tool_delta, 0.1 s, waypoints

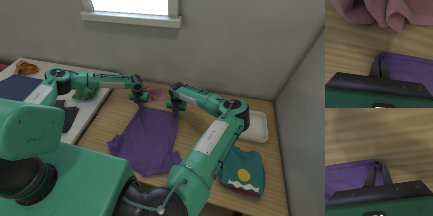R 42 847 646, -1 100 -1, 96 1 -29, 18. L -184 846 719, 0 100 -1, 96 0 -28, 5. Base. Camera 871, -4 77 64, 100 5 0

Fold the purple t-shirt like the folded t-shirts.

R500507500499501499510 L499500500501500500502 B500500500
